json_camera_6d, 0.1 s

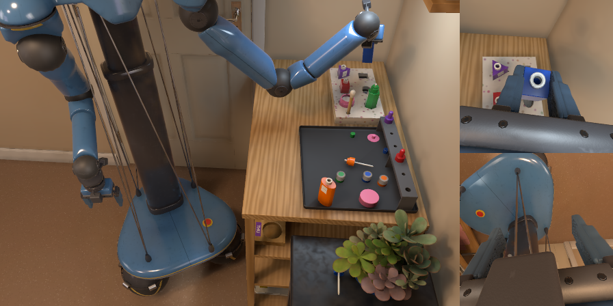R -439 175 1375, 1 59 81, -100 5 -3, 94. L 494 -403 1377, 37 -7 93, 92 14 -36, 34. Base. Camera 1821, -5 -69 -72
{"right": {"position": [-0.439, 0.175, 1.375], "rotation": [0.060, 0.808, -0.585, -0.998, 0.055, -0.027], "gripper": 0.094}, "left": {"position": [0.494, -0.403, 1.377], "rotation": [0.101, -0.988, -0.117, 0.923, 0.137, -0.359], "gripper": 0.034}, "base": [0.000, 0.000, 0.000]}

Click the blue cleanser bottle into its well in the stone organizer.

{"right": {"position": [-0.439, 0.175, 1.375], "rotation": [0.060, 0.808, -0.586, -0.998, 0.054, -0.028], "gripper": 0.094}, "left": {"position": [0.521, -0.426, 1.427], "rotation": [0.058, -0.995, -0.086, 0.960, 0.079, -0.268], "gripper": 0.025}, "base": [0.000, 0.000, 0.000]}
